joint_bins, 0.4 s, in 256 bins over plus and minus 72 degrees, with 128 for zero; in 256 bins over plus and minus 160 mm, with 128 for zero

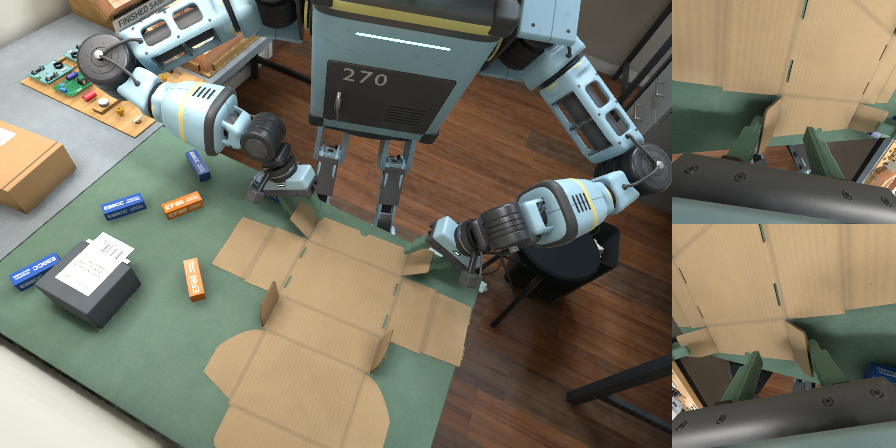R joints 77 60 -87 139 -125 57 -84, 312 -131 58, 12 46 -88, -23 -85 -48, 58. L joints 78 50 -77 116 86 -66 44, 382 125 58, -13 -47 -87, -23 -84 49, 53. Torso joints 452. Base. Camera 839 -95 777, -58 4 -82, -10 99 12

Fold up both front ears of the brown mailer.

130 110 130 122 127 138 138 99 129 116 126 131 118 125 144 97 128 128 128 128
